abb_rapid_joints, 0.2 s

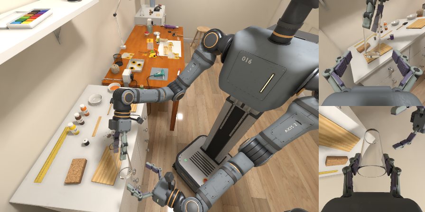R joints 28 12 92 39 -86 10, 643 -176 180, 49 46 -74, -7 87 49, 62. L joints 28 -9 57 79 -66 66, 629 -73 137, 33 -94 -9, -90 -28 -34, 106. Torso joints 761. Camera 687 118 743, -44 -51 -74, -77 64 2
T_ROB_R: MoveAbsJ [27.6,11.6,91.7,38.9,-85.7,10.3], vmax, fine, tool0;
T_ROB_R: g_MoveTo 61.7;
T_ROB_L: MoveAbsJ [27.8,-8.6,56.9,79.0,-65.8,66.5], vmax, fine, tool0;
T_ROB_L: g_MoveTo 106.0;
Set_torso [761.4];

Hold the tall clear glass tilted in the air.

T_ROB_R: MoveAbsJ [27.5,11.9,91.8,39.4,-85.6,10.4], vmax, fine, tool0;
T_ROB_R: g_MoveTo 50.3;
T_ROB_L: MoveAbsJ [29.3,-9.8,54.1,78.6,-64.7,65.2], vmax, fine, tool0;
